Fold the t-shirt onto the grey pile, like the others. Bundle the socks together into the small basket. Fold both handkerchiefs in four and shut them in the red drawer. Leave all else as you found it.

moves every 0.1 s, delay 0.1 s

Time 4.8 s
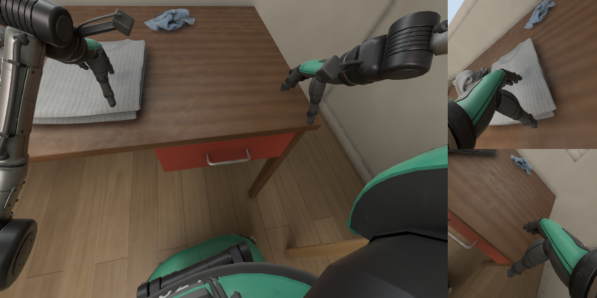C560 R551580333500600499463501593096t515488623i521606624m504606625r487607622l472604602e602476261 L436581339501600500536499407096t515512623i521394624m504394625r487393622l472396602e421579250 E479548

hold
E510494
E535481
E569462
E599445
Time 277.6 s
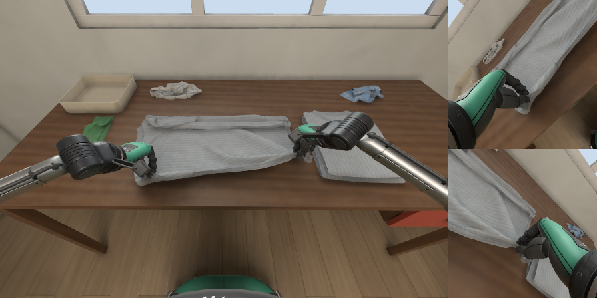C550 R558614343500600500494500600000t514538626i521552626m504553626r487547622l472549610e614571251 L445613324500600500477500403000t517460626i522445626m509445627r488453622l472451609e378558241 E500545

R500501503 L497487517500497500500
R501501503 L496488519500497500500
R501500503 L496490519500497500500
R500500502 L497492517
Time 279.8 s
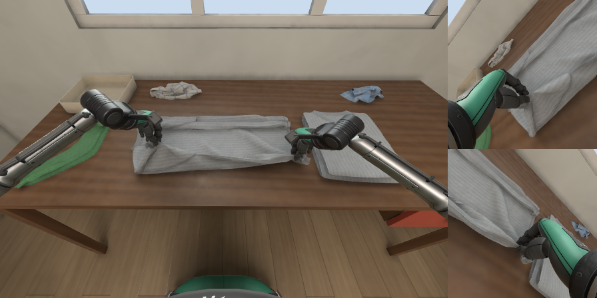C550 R559620345500600496494504600000t514538626i521552626m504552626r487547622l472549610e611574253 L445609351499600496482496402000t517460626i522445626m509445627r488453622l472451609e390569260 E500545

R500502510496500500500 L503508515497501500500
R500503509497500500500 L502509514497501501500
R500503508497500499500 L502510513497501501500
R500503508497500499500 L502510512497501501500
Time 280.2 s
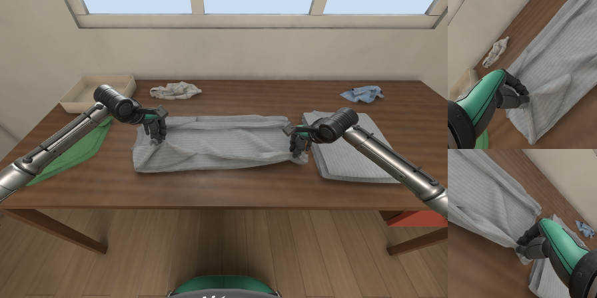C550 R559621349500600490495510599000t514538626i521552626m504552626r487547622l472549610e608575258 L446613357498600490480490402000t517460626i522445626m509445627r488453622l472451609e396571266 E500545

R500505507497500500500 L502511511
R500506507498500500500 L501512510498500500500
R500506506498500500500 L501513509498500501500
R500506506498500500500 L502514509498500501500
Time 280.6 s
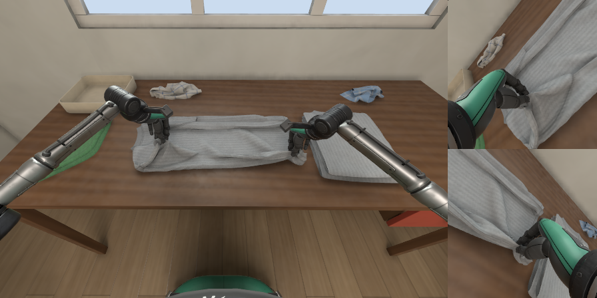C550 R559624352501599486494514599000t514538626i521552626m504552626r487547622l472549610e605576262 L447618362497599486479486403000t517460626i522445626m509445627r488453622l472451609e401572271 E500545

R500506506497500500500 L501515508498500501500
R500506505 L501513506498500500500
R500504504499500500500 L500509504
R500502502
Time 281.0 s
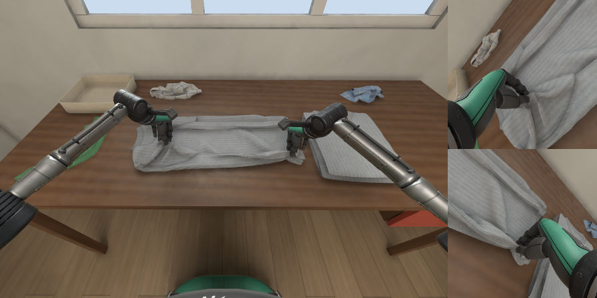C550 R559626354501598483494517598000t514538626i521552626m504552626r487547622l472549610e602577264 L447624365497598483479483404000t517460626i522445626m509445627r488453622l472451609e405573274 E500545

L500501500
hold
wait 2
R500501500 L499500502
L498501504
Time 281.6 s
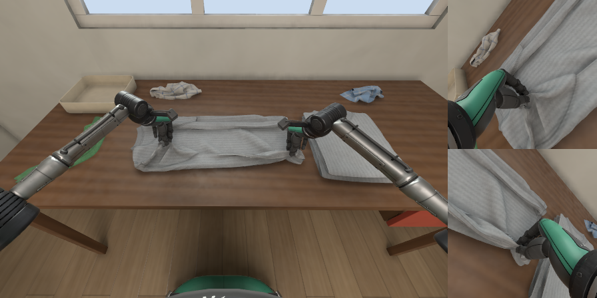C550 R559627355501598482494518598000t514538626i521552626m504552626r487547622l472549610e601577265 L447625365497599483479483404000t517460626i522445626m509445627r488453622l472451609e406574274 E500545

R500502500 L497502507
R500503500 L497503508
R500503500 L497503507
R500502500 L497502505
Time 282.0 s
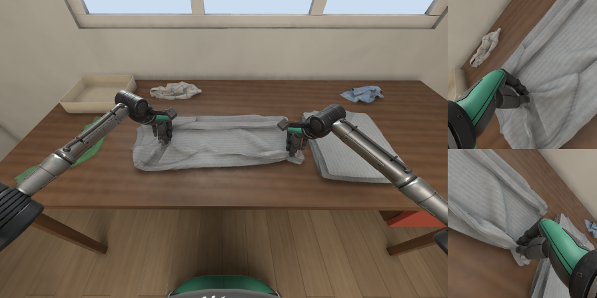C550 R559628355501598482494518598000t514538626i521552626m504552626r487547622l472549610e601577265 L446626368497599483479483404000t517460626i522445626m509445627r488453622l472451609e407573276 E500545

L499501503
L500500501
hold
hold
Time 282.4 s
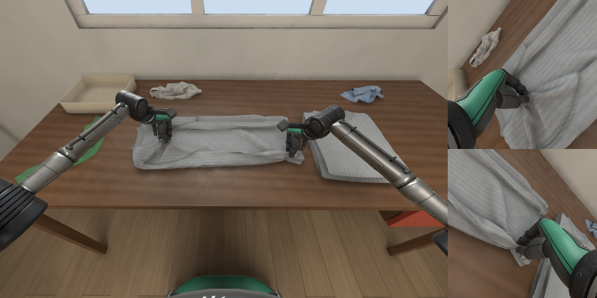C550 R559628355501598482494518598000t514538626i521552626m504552626r487547622l472549610e601577265 L446627369497599483479483404000t517460626i522445626m509445627r488453622l472451609e408573276 E500545

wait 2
Rt504533485 Lt504454473i497525487m496515492
Rt503522491i499490496m500497497r499506501l499506500 Lt502467484i498515493m495509495r499494500l499494501
Rt501501497i500507500m500510499r500514501l498516501 Lt499495496i499497498m495496498r499484501l498485501
Rt501486499i500517501m500515500r499522500l500524500 Lt498517499i500486500m496487499r499476500l500479501
Rt501483499i500519499m501515499r500516499l501517500 Lt498521499i498483499m498486498r500482500l501484500
Rt500483500i500517498m500512500r501508499 Lt499521499i499485499m499485499r501489499
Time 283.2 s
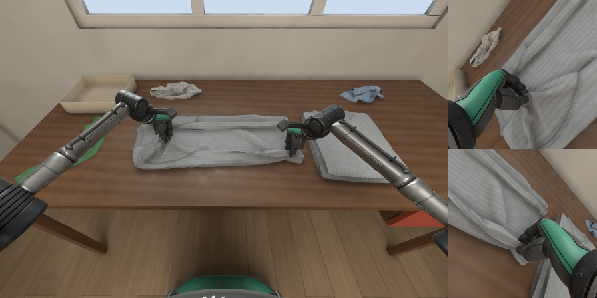C550 R559628355501598482494518598008t515536624i521558627m504561625r487560623l470564610e601577265 L446627369497599483479483404005t516461624i522441625m505440626r487439623l471437610e408573276 E500545

Rt500493500i500507499r501506499l501504499 Lt500509500i499494500m499493500l501494499
Rm500503500 Lt500502500i500499500m500498500
Ri500499500 Lt500499501
Rt500501500i500499500 Lm500501500
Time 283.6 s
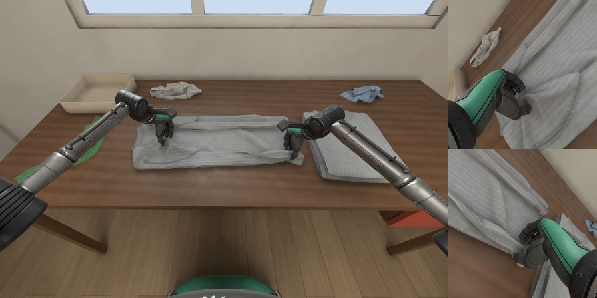C550 R559628355501598482494518598037t515521624i521573625m504572625r488571621l472574609e601577265 L446627369497599483479483404038t515480624i521427625m504427625r488428622l472426609e408573276 E500545

Lt500499500
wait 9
R500494501 L500493502
R500487502 L499486504
R501479503501500500500 L498478504501500500500
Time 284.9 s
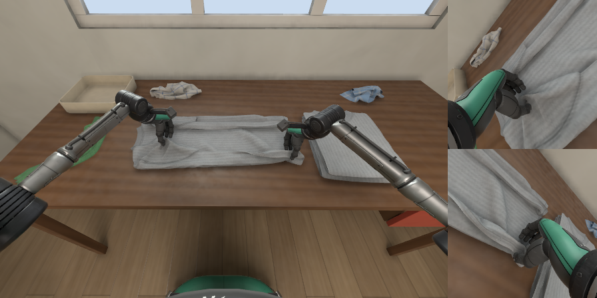C550 R559627355501598482494518598036t515522624i521572625m504572625r488573621l472574609e601577265 L446626369497599483479483404036t515478624i521428625m504428625r488428622l472425609e408573277 E500545

R502475503502499500500 L496474502502500500500e492490502
R503472502504499500500 L494472500504500499500
R504472500506498500500 L492473497506500499500
R506474499507498501500 L491475494507500499500
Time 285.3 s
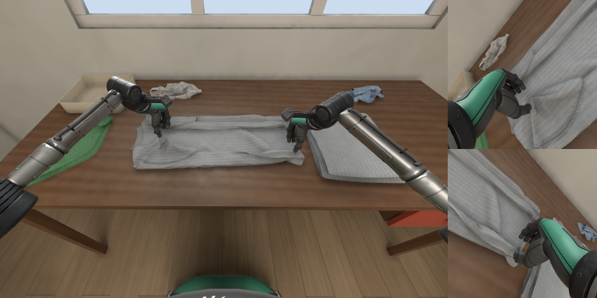C550 R560617356501599486494514599036t515522624i521572625m504572625r488573621l472574609e603574265 L444615371497599487479487403036t515478624i521428625m504428625r488428622l472425609e405569277 E500545

R507474500507498501500e514489492 L489474493507500498500
R509474500507498501500 L486475492506500498500
R510474500507498501500 L484476490506500498500
R511476499507498501500 L482477487506500499500
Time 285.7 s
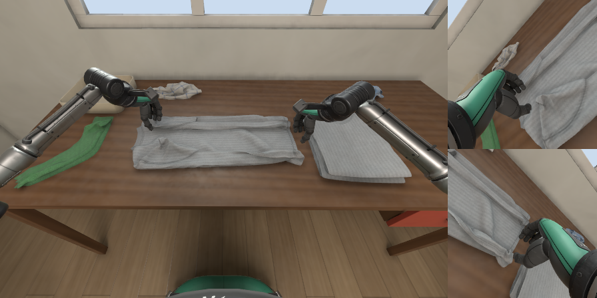C550 R563606357500600497491503599036t515522624i521572625m504572625r488573621l472574609e609570262 L439605369499600497479497402036t515478624i521428625m504428625r488428622l472425609e397568271 E500545

R511476498507498500500 L480478484506499499500
R513476498507498500500 L478478482507499498500
R514477499507498501500 L477480480507500498500
R512482499505498501500 L480484482505501499500
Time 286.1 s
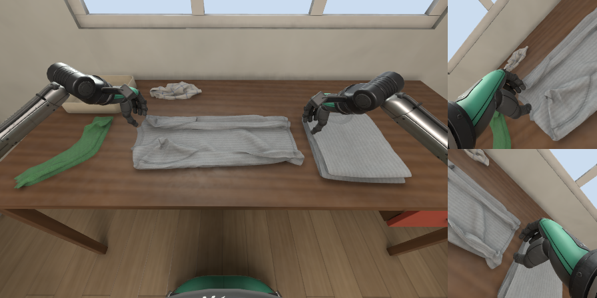C550 R568596357499600508488492599036t515522624i521572625m504572625r488573621l472574609e614566258 L431595362501600508480508402036t515478624i521428625m504428625r488428622l472425609e387564261 E500545

R509488499504499500500 L485489486503500499500
R505493500 L492494492
hold
hold
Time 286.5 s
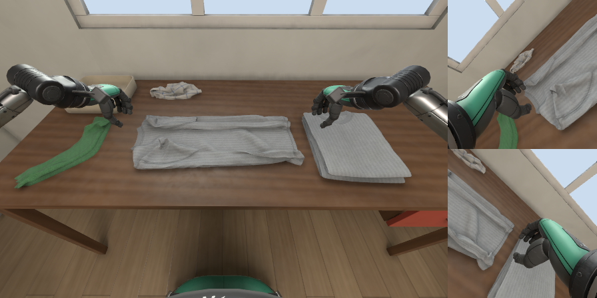C550 R572590357499599514486486598036t515522624i521572625m504572625r488573621l472574609e617563254 L424590357503599514481514403036t515478624i521428625m504428625r488428622l472425609e381558252 E500545

hold
R493500499500501500500t500497500i500503500m500503500r500503500l500503500 L509500504500503500500t500503500i500497500m500497500r500497500l500497500
R484500497499503501500 L518500509499506501500
R475501495499505500500 L528501515498509501500
